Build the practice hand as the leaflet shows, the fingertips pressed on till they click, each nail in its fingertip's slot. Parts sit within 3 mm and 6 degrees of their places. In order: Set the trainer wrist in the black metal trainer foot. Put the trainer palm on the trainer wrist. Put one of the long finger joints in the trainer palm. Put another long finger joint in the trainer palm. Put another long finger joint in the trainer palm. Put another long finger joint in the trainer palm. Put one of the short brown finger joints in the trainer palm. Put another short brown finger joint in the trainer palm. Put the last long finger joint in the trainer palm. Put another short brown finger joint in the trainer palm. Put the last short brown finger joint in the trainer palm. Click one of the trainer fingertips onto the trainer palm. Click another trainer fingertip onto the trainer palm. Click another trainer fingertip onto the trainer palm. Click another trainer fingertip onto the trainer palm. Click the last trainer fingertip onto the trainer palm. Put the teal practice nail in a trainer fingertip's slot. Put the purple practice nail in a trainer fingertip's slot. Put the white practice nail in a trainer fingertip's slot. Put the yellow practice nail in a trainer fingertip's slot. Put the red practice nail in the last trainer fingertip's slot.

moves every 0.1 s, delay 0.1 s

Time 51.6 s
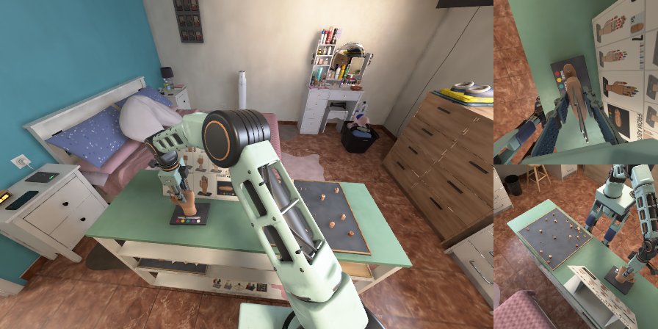C540 R430642369499600509501491600048e494538314

hold
R500496500
R500490500
R500480500499500500500
R500468500498500500500
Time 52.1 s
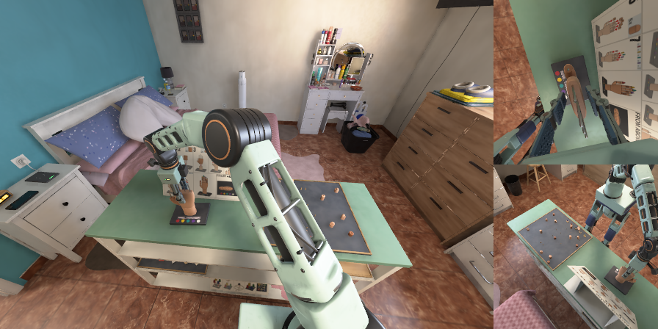C540 R430637369499600508501492600048e495537313

R500458500497500500500
R500450499496500500500
R500451500496500499500
R500457500497500499500
R504468500497500499500
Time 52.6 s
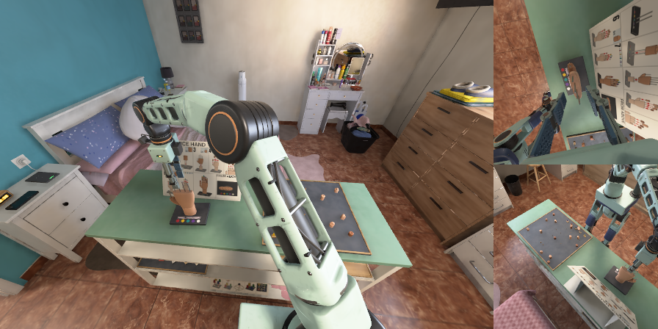C540 R430612369499600503501497600048e497533311

R511477499
R524485499
R538492498499500500500
R549500498
R555508498
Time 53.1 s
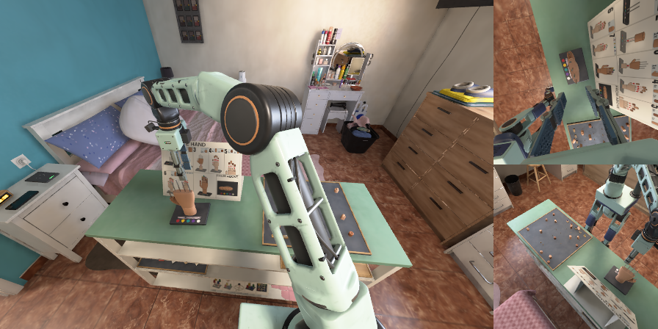C540 R446606368500600501501499600048e508524307

R556514497499500500482
R555519497
R553524497
R551527497
R551528497
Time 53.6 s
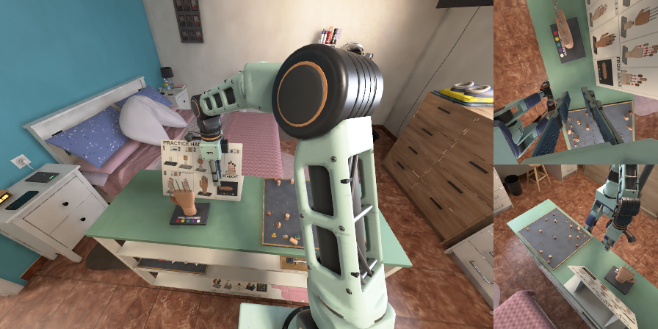C540 R476617367499600500501500600030e523516300

R550528497
R550529497
R550529497501500500500
R549528497
R550529497
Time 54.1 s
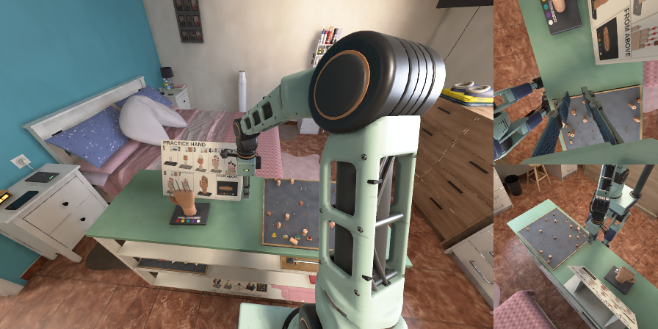C540 R503633366499600501501499600030e533514299

R551530497
R550529497
R550529497
R550529497
R546527497
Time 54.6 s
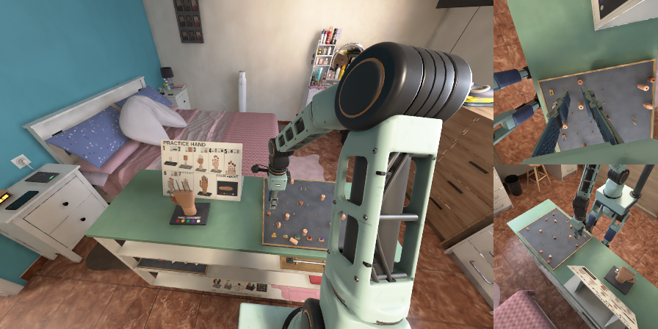C540 R531650364499600501501499600030e543517304

R539522498
R530517498
R520511499
R511506500
R504502500
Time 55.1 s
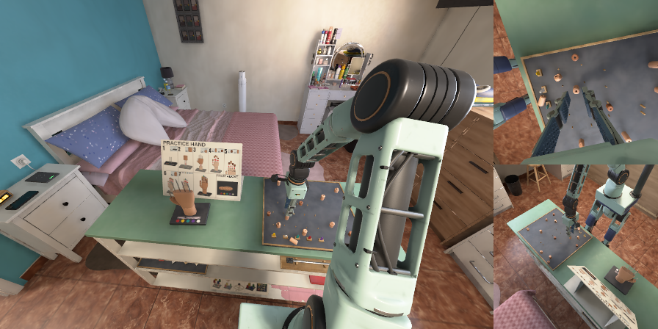C540 R545658364499600501501499600030e550521307

hold
hold
hold
hold
R500505500
R499511500
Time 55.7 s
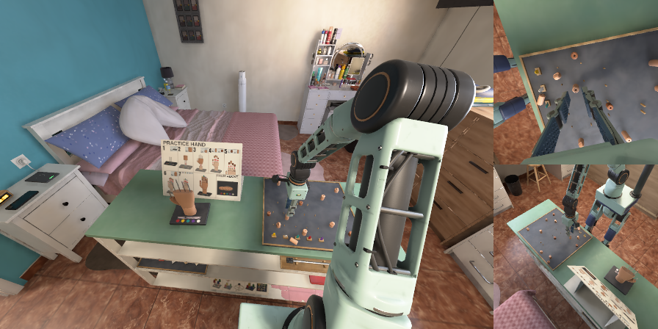C540 R546658364500600501501499600030e550521308

R499518500
R499521500
R500519500
R500514500
R500509500
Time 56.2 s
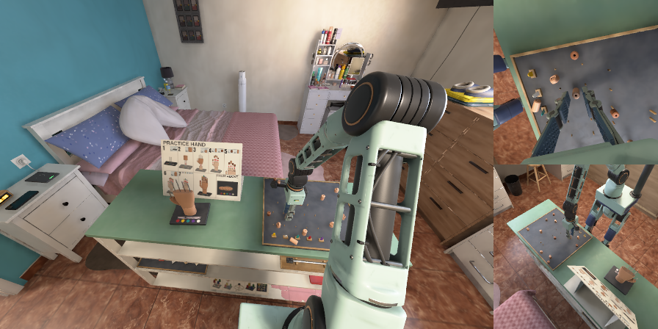C540 R545668364500600501501499600030e551527314

R500504500501500500481
hold
hold
hold
hold
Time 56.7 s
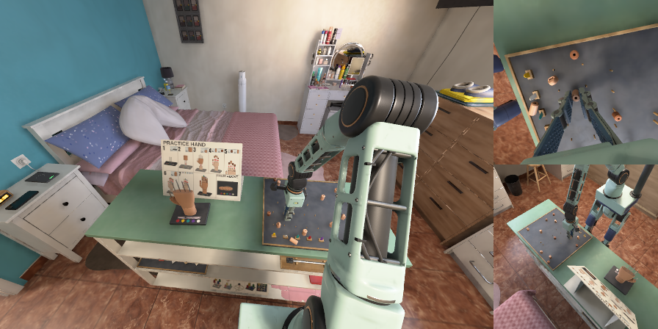C540 R545669364500600502501498600017e551527314

hold
R500499500
R500494500
R500487500
R500478500
R498471500
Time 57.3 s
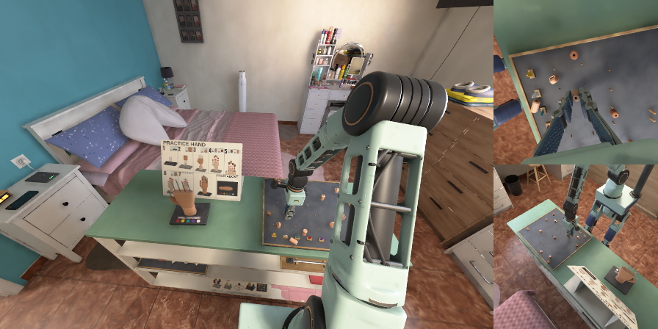C540 R545664364500600502501498600017e551524311

R489468501
R477468502
R465469502
R456469502499500500500
R451470502
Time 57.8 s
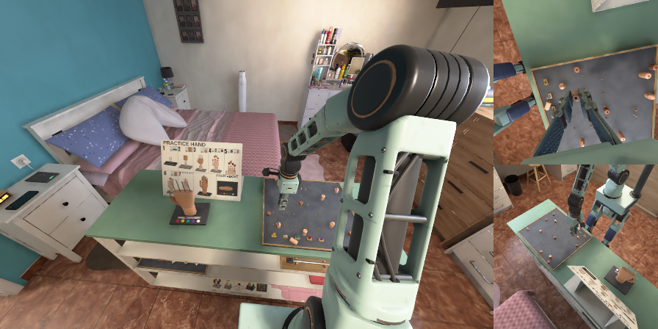C540 R531646364500600502501498600017e543516301

R449471503
R450472503
R450471503
R451472502
R449471502
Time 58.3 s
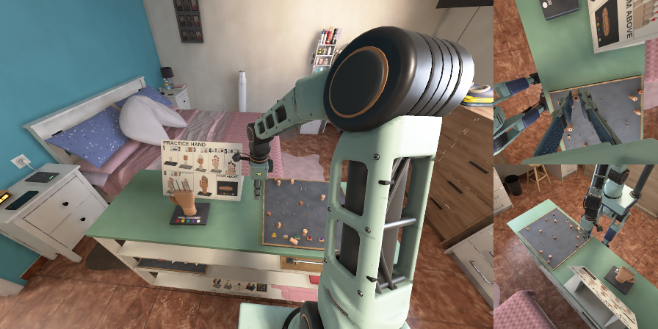C540 R503630365500600501501499600017e533513297

R449471502
R450472503
R450472503
R450473503
R448475503
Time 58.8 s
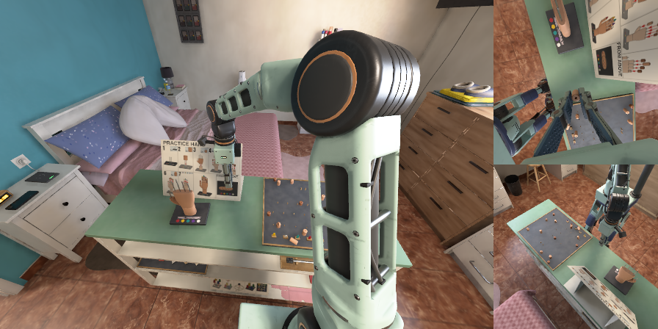C540 R475614366500600501501499600017e524515299

R447477503
R446482503
R443486502
R442493503
R444498503
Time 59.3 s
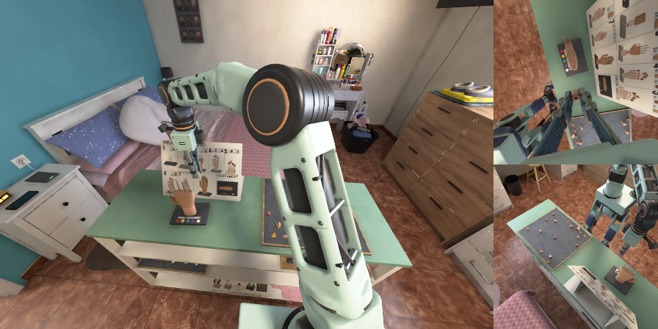C540 R445604367500600501501499600017e508525308

R452503502
R460504502
R472504502
R483503501
R493501500
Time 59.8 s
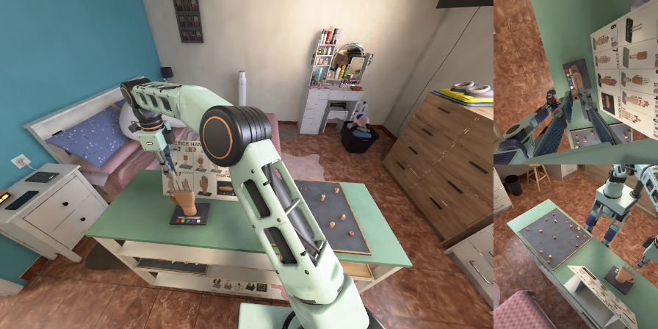C540 R425606368499600501501499600017e494537312

R498500500
hold
hold
hold
B500505500
B501513500
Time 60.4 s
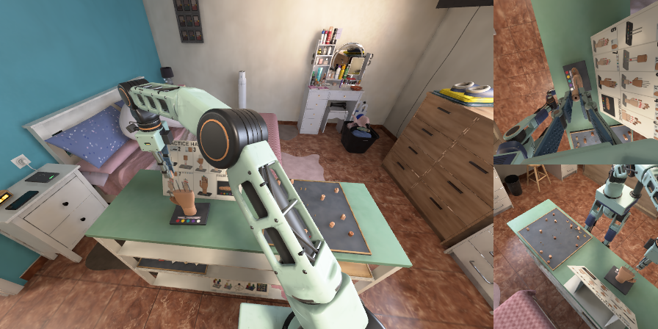C540 R425606368499600501501499600017e493537312

B502521500
B502523500
B501518500
B501510500
hold
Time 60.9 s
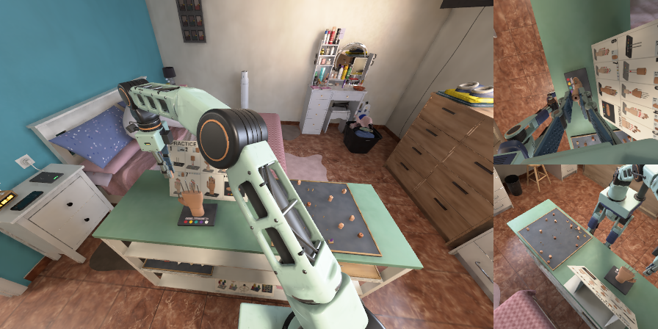C540 R425606368499600501501499600017e493537312

hold
hold
hold
hold
hold
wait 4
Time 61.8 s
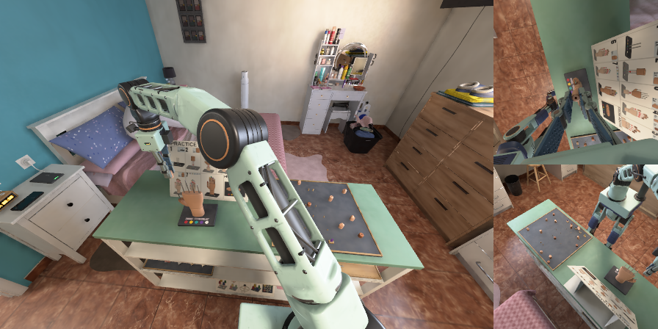C540 R425606368499600501501499600017e493537312

hold
R500506500
R500514500
R500523500
R500529500
R500532500
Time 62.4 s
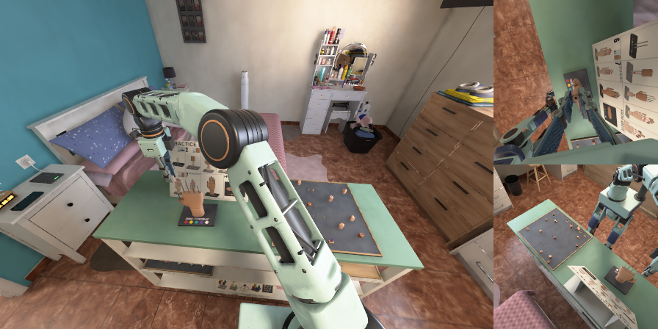C540 R425615368499600501501499600017e493538313

R500531500
R501526499
R501521500
R500513500
R500510500
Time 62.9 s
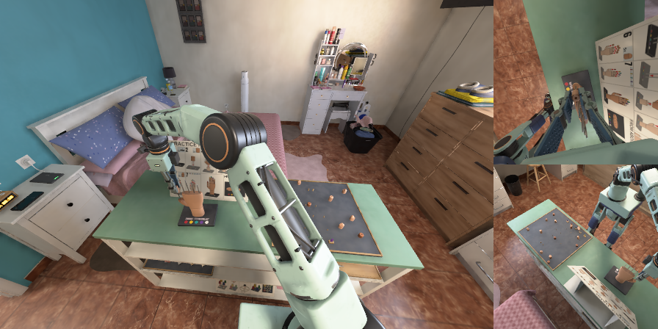C540 R425628368499600501501499600017e493540315

R500512500
R500516500
R500519500
R500520500
R500515500
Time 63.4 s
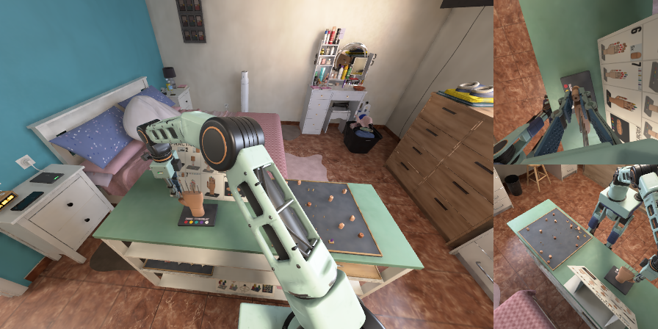C540 R425638368499600501501499600017e492543317

R500509500
hold
hold
R500501500500500500513
hold
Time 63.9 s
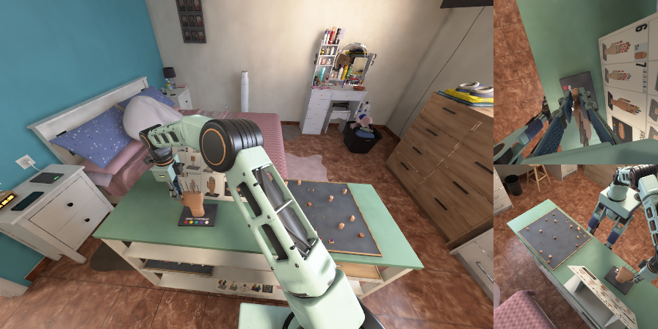C540 R425639368499600501501499600020e492543317

hold
hold
R500498500
R500493500
R500485500
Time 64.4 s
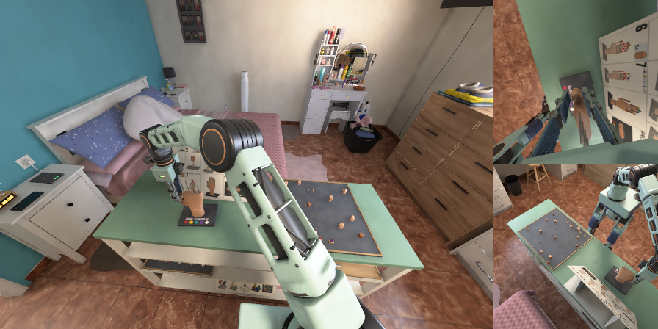C540 R425637368499600501501499600030e492543317

R500473500
R500462500
R500454501499500499500
R499450501
R500457500
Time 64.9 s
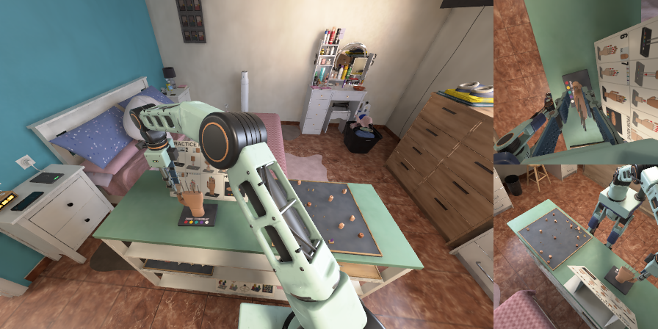C540 R425614368499600500501500600030e493539314

R503466501
R512478505
R523485509500501500500
R538492514500503500500
R548499518499504500500
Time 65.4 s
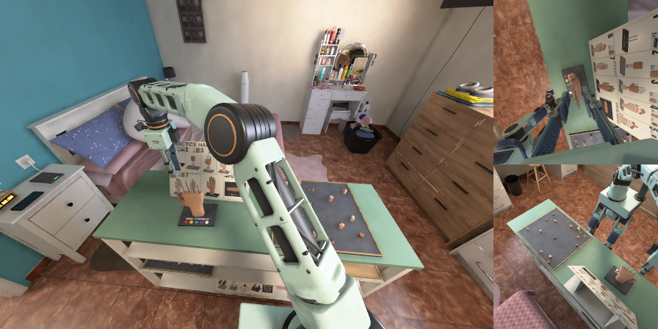C540 R435605372500600501503499600030e500533312

R553506519499504500500
R553510520500504500500
R554513520500504499500
R553517520500503499500
R553520519500503500500
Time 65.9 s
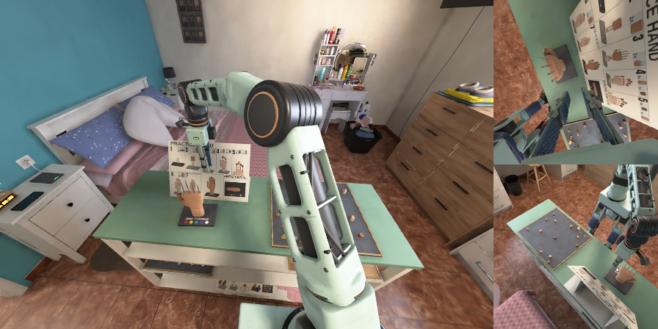C540 R467612384500600500511500599030e515527313

R552519518500504500500
R553519519500504499500
R552520520500504499500
R552522520500504500500
R552522519501503500500
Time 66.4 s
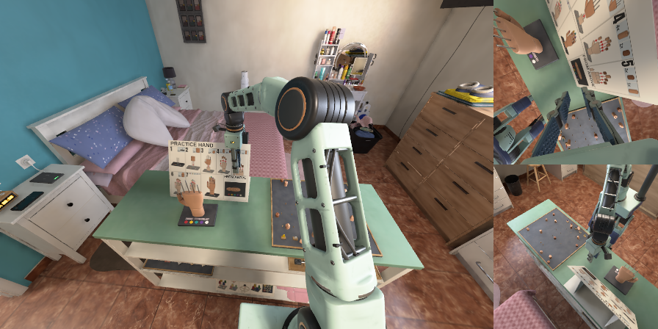C540 R493622394500600500518500598030e527528318

R551523518501503500500
R550525518501504500500
R549527518500504500500
R548528518500503499500
R549529518501503499500
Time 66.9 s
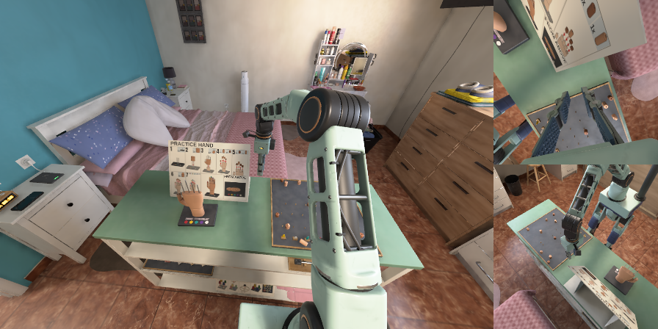C540 R520637404500600500524500597030e538536325

R548530518501503500500
R548530517501504500500
R546529517501504499500
R541525515501503499500
R533521512501502500500
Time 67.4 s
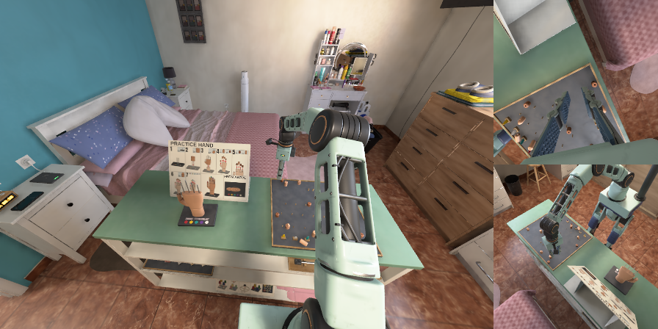C540 R546652414500600500530500595030e549549333

R523515509
R514509506
R506504502
hold
hold
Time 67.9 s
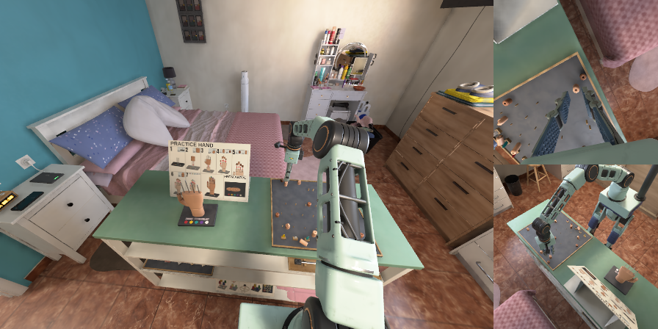C540 R553657416500600501531499595030e552554335

R499499501500501500500
hold
R500500500
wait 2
R500505500
R500512500
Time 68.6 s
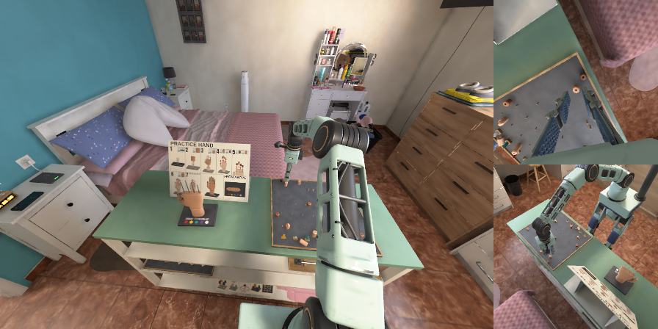C540 R553657417500600501532499595030e552555335

R501519500
R501523500
R500521500
R500516500
R500509500
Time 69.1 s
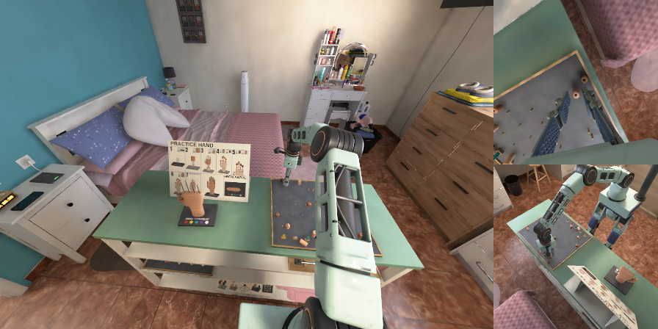C540 R553667417500600501532499595030e552560337

R500505500500500500481
hold
hold
hold
hold
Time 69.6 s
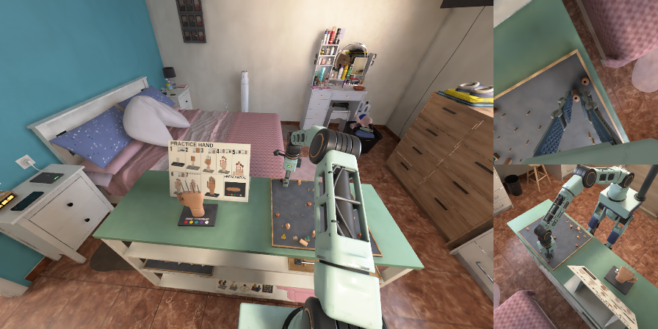C540 R553669417500600501532499595017e552561338

hold
R500499500
R500493500
R500485500
R499476500
R497469499
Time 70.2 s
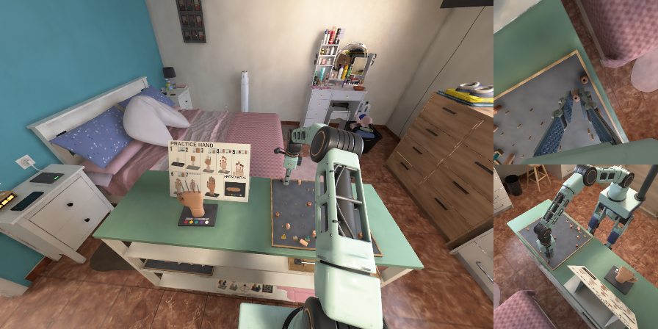C540 R553663417500600501532499595017e552557336

R487467494500499500500
R474466490500498500500
R462468485499497500500
R454468483499496500500
R450469481499496500500
